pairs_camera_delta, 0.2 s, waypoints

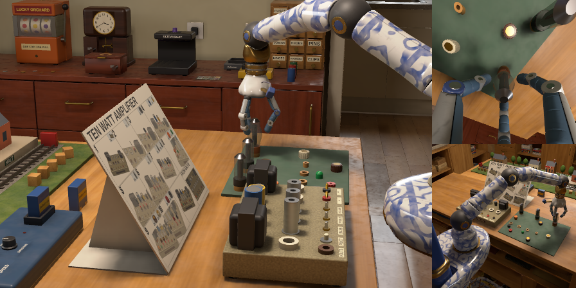R 106 -47 1855, -1 96 29, -99 -4 12, 51, tips 0 -34 147, 29 17 146, -29 17 147. Base. Camera 594, 0 -96 -30

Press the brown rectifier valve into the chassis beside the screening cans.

position x=+0 y=+11 z=+4 rotation rx=+0.1 ry=-0.1 rz=+0.1 grip=-7 thumb thumb_x=+0 thumb_y=+4 thumb_z=+0 index index_x=-3 index_y=-2 index_z=+0 middle middle_x=+4 middle_y=-2 middle_z=+0 | base forward=+0 left=+0 turn_left=+0.0
